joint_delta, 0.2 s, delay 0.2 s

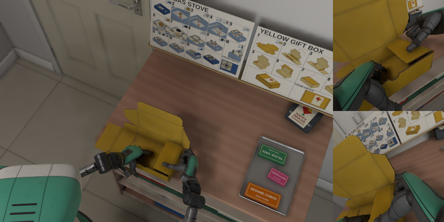R joints 0 26 0 112 66 -39 34, 516 -156 77, 26 88 -40, 96 -27 2, 72, tips 17 -11 123, 16 107 123, 6 44 74, -10 40 66, -22 39 60. L joints 15 13 -41 115 2 -66 45, 447 -48 6, 8 -35 -94, -98 13 -13, 66, tips 17 7 123, 14 -104 124, 6 -44 75, -10 -40 66, -22 -39 59. Torso joints 241. Base. Camera -6 -404 1437, 44 23 -87, 45 -89 -2

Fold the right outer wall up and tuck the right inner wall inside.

R499512486475568530430496t495503499i501495502m500500500r500500500l500501500 L503499500486515495496484t500500500i502513503m500501499r500500499l500501499 B500500500
